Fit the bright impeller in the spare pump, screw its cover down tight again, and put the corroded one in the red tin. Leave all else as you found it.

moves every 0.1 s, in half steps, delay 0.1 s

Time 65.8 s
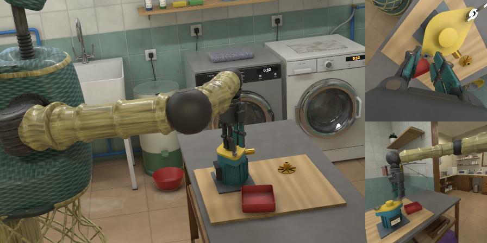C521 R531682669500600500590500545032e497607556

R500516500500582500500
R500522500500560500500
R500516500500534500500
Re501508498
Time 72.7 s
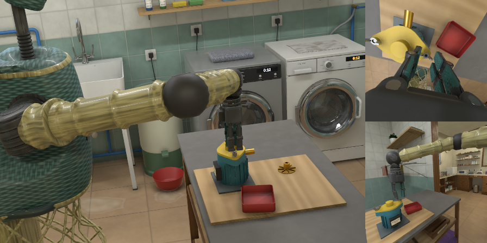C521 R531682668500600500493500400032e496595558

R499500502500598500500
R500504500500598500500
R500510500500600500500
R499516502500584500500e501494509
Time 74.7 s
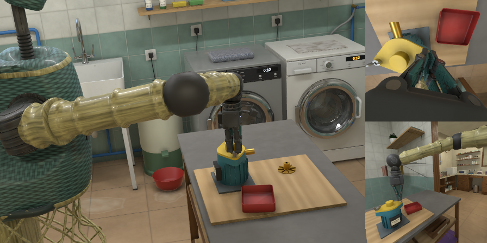C521 R531686668500600500489500401003e497598558

R500500500500402500500e503520497
R499498502501402498500
R499498502501402498500
R500498500500402500500e502518494
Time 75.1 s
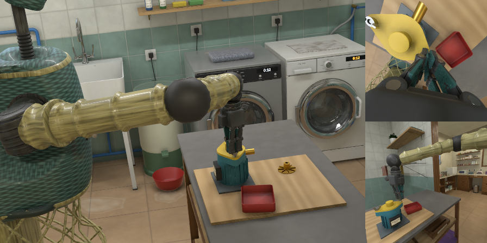C521 R531685669500600500558500419003e497601557

R500498500500418500500
R500498500500454500500
R500500500
hold
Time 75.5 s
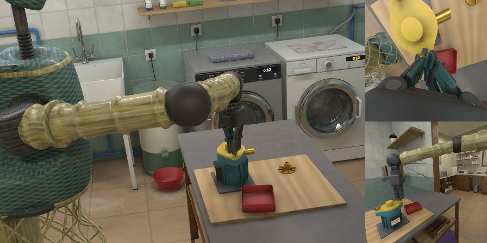C521 R532685668500600500585500447003e497603557

hold
R498478493501488498500
R493462483502474494500
R485472463504458482500
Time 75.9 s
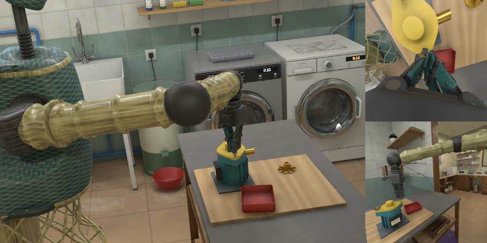C521 R531681667502600501589498455003e496601554

R480498447506442470500
R479518438502428465500e458508407
R479530438495422465500
R480544442486412474500
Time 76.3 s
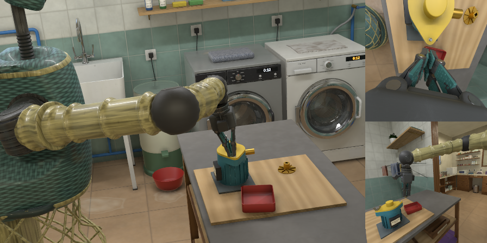C521 R527684654524597508597476503003e488601536

R479556444476402485500
R482570454469400491500e486514472
R487576464470402496500e496520486
R490576473472410507500
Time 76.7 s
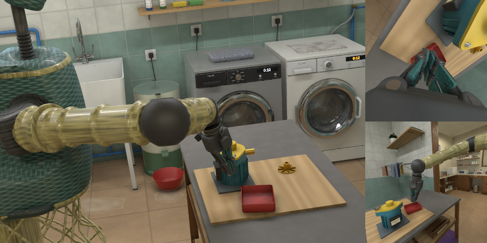C521 R523698644526596508567476571003e484604529

R489572482476418521500
R493566491478428528500e523520531
R495560496484438528500
R497550497489452519500
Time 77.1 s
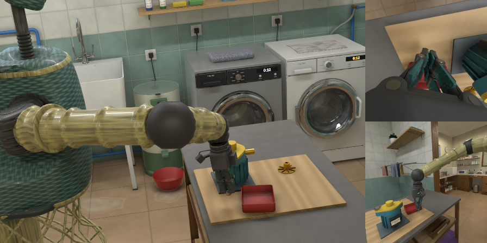C521 R521713641505600502521497598003e488608535

R499542497494464511500
R498530499499480504500
R497522501
R500512500
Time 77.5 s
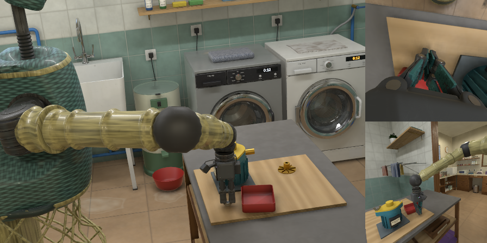C521 R521720641500600500505500600003e490612537

hold
hold
R502502501500500500534
hold
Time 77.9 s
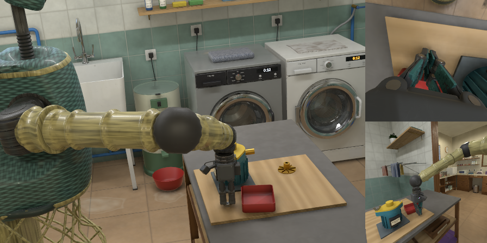C521 R521721641500600500505500600010e490612537

hold
R499494502500502500500
R499476502501512498500
R500458500501526496500
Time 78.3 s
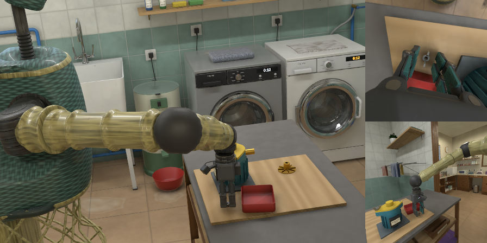C521 R521719641500600500508500600040e490611537

R500442500503552492500e486474480
R500434500506576487500
R501434503512586483500
R501438504515586482500
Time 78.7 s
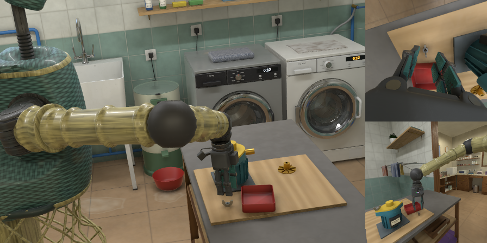C521 R522706641510599503555492583040e486604532

R501442509519586483500e482478479
R503444516522586484500e486488480
R505448523527586488500e491494489
R504452531529586491500e500500500
